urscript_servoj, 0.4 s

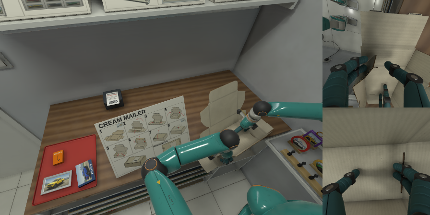R joints 82 70 -81 105 -97 71 -48, 474 -262 860, 8 0 -100, 21 -98 2, 76, tips 0 -47 145, 12 46 146, -12 46 147. L joints 77 28 -62 110 -113 88 105, 377 -59 892, 10 -24 -97, 97 22 5, 38, tips 0 27 146, 12 -27 147, -12 -29 147. Torso joints 469. Base. Camera 176 320 1605, 62 -20 -76, -29 -96 1
servoj([1.4378, 1.2161, -1.4137, 1.8257, -1.6845, 1.2360, -0.8302]) # right
rq_move(101) # right
set_thumb([0.000, -0.047, 0.145]) # right
set_index([0.012, 0.046, 0.146]) # right
set_middle([-0.012, 0.046, 0.147]) # right
servoj([1.3510, 0.4938, -1.0890, 1.9273, -1.9785, 1.5335, 1.8255]) # left
rq_move(178) # left
set_thumb([0.000, 0.027, 0.146]) # left
set_index([0.012, -0.027, 0.147]) # left
set_middle([-0.012, -0.029, 0.147]) # left
set_torso([0.469])
set_base([0.000, 0.000, 0.0000])

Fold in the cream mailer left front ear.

servoj([1.4209, 1.2044, -1.4247, 1.8177, -1.7080, 1.2118, -0.8237]) # right
rq_move(94) # right
set_thumb([0.000, -0.052, 0.146]) # right
set_middle([-0.012, 0.044, 0.148]) # right
servoj([1.4392, 0.3806, -1.0925, 1.7074, -1.9506, 1.5418, 1.7469]) # left
rq_move(181) # left
set_thumb([0.000, 0.028, 0.146]) # left
set_middle([-0.012, -0.025, 0.146]) # left
set_torso([0.468])
set_base([0.000, 0.000, -0.0003])
